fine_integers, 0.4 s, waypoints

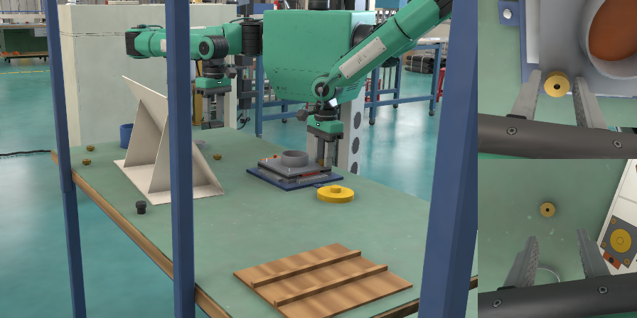R 444 -139 922, 1 0 -100, 99 -12 1, 42. L 394 215 832, -2 -1 -100, -47 -88 2, 35. Base. Camera 1730 880 1262, -78 -56 -28, -58 81 1
44390,-13921,92179,23467,20769,83,4175,39423,21509,83209,30280,-7628,-243,3515,0,0,0

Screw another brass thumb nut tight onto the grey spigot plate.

44853,-20221,92285,20913,23361,63,5376,38939,23582,88032,31093,-3999,-225,3515,38,13,3
